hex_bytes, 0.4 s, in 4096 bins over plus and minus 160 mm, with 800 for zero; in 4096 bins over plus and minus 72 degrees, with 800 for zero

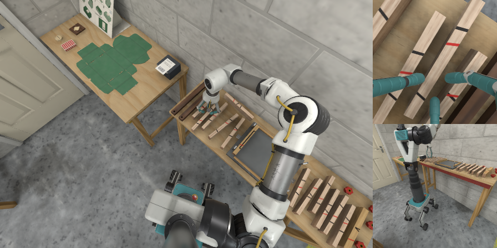R 118 899 434, 0 100 0, -74 0 67, 34, tips 0 -24 200, 21 12 200, -20 12 200. Base. Head 20 69. Camera 1783, 0 93 36, 100 0 0

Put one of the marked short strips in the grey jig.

87F7F882A800800800CDC800800800800800800800800800800800800800800
